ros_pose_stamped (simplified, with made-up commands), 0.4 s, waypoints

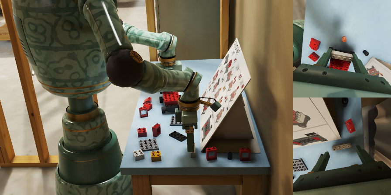R 261 -403 789, 1 0 -100, -48 -88 0, 83. L 380 -9 792, 1 -1 -100, 94 -34 1, 63. Base. Camera -234 -1321 1440, 33 85 -42, 92 -39 -8
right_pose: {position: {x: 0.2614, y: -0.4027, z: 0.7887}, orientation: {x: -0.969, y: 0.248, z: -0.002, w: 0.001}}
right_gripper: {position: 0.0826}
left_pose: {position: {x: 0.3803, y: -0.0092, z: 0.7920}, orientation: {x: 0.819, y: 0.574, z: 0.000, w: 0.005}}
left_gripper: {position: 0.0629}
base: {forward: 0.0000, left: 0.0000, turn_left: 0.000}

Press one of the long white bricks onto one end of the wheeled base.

right_pose: {position: {x: 0.2618, y: -0.4027, z: 0.7885}, orientation: {x: -0.969, y: 0.248, z: -0.002, w: 0.001}}
left_pose: {position: {x: 0.3807, y: -0.0079, z: 0.7826}, orientation: {x: 0.819, y: 0.574, z: 0.002, w: 0.005}}
left_gripper: {position: 0.0528}
